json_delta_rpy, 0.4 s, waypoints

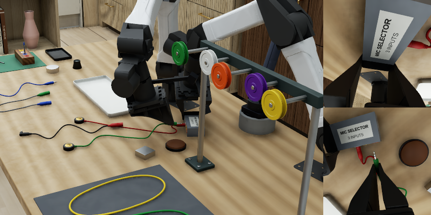R 224 -106 44, -28 9 -96, 58 81 -9, 8. L 121 -136 18, -22 -31 -92, 81 -58 0, 48. Camera 1036 866 645, -57 -71 -41, -78 62 1

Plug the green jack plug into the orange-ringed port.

{"right": {"position": {"x": -2.6, "y": 4.3, "z": -14.4}, "rotation": {"roll": 0.3, "pitch": -0.1, "yaw": 0.7}, "grip": 0.00}, "left": {"position": {"x": -0.4, "y": 0.4, "z": 0.1}, "rotation": {"roll": 0.1, "pitch": 0.5, "yaw": 0.4}, "grip": 0.50}}
